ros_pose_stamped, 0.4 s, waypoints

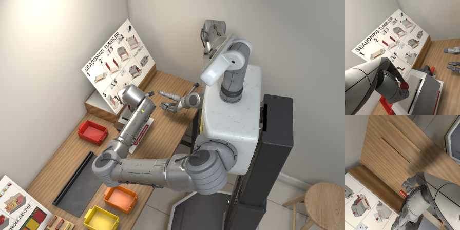R 372 -394 138, 98 -22 -1, -3 -8 -100, 100, tips 9 -7 134, 26 109 135, 6 109 135, -11 44 71. L 492 -248 217, 0 0 -100, -66 75 0, 9, tips 16 -33 134, 17 -66 135, 7 -48 68, -11 -46 60. Base. Camera 94 714 1499, 12 -59 -80, -98 -19 0
right_pose: {position: {x: 0.3720, y: -0.3936, z: 0.1378}, orientation: {x: -0.468, y: 0.535, z: -0.567, w: 0.416}}
right_gripper: {position: 0.1000}
right_thumb: {thumb_x: 0.0091, thumb_y: -0.0071, thumb_z: 0.1339}
right_index: {index_x: 0.0259, index_y: 0.1089, index_z: 0.1353}
right_middle: {middle_x: 0.0065, middle_y: 0.1093, middle_z: 0.1352}
right_ring: {ring_x: -0.0106, ring_y: 0.0436, ring_z: 0.0712}
left_pose: {position: {x: 0.4924, y: -0.2482, z: 0.2167}, orientation: {x: 0.351, y: -0.937, z: -0.001, w: 0.002}}
left_gripper: {position: 0.0086}
left_thumb: {thumb_x: 0.0156, thumb_y: -0.0326, thumb_z: 0.1339}
left_index: {index_x: 0.0166, index_y: -0.0664, index_z: 0.1354}
left_middle: {middle_x: 0.0069, middle_y: -0.0483, middle_z: 0.0680}
left_ring: {ring_x: -0.0108, ring_y: -0.0464, ring_z: 0.0600}
base: {forward: 0.0000, left: 0.0000, turn_left: 0.000}

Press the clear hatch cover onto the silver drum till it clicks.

right_pose: {position: {x: 0.3721, y: -0.3937, z: 0.1378}, orientation: {x: -0.468, y: 0.535, z: -0.567, w: 0.416}}
right_thumb: {thumb_x: 0.0093, thumb_y: -0.0082, thumb_z: 0.1336}
right_middle: {middle_x: 0.0065, middle_y: 0.1091, middle_z: 0.1352}
right_ring: {ring_x: -0.0106, ring_y: 0.0437, ring_z: 0.0704}
left_pose: {position: {x: 0.4928, y: -0.2475, z: 0.2150}, orientation: {x: 0.351, y: -0.936, z: 0.002, w: 0.001}}
left_gripper: {position: 0.0000}
left_thumb: {thumb_x: 0.0175, thumb_y: -0.0507, thumb_z: 0.1280}
left_index: {index_x: 0.0195, index_y: -0.0482, index_z: 0.1292}
left_middle: {middle_x: 0.0069, middle_y: -0.0483, middle_z: 0.0679}
left_ring: {ring_x: -0.0108, ring_y: -0.0456, ring_z: 0.0606}
